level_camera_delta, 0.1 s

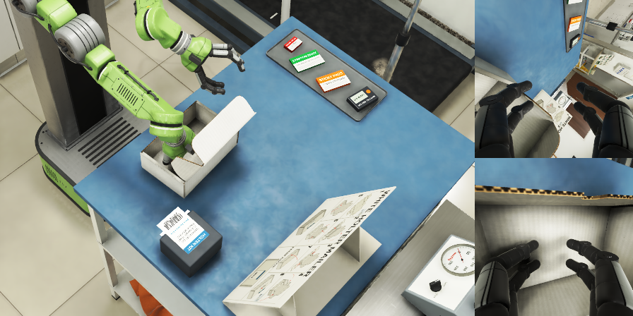R -39 1555 986, 19 95 24, 58 -30 76, 43, tips 18 -31 146, 18 28 147, -18 28 147, -18 -31 146. L 72 1373 1130, 82 55 -19, 57 -75 33, 70, tips 19 43 146, 18 -43 147, -18 -42 147, -18 43 147. Base. Camera 1581, 6 84 53, 100 -7 0

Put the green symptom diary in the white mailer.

R489473502502503500506t500497502i500495499m500495499r500498501 L526512534489470516499t500500500i500500500r500500500 B500500499
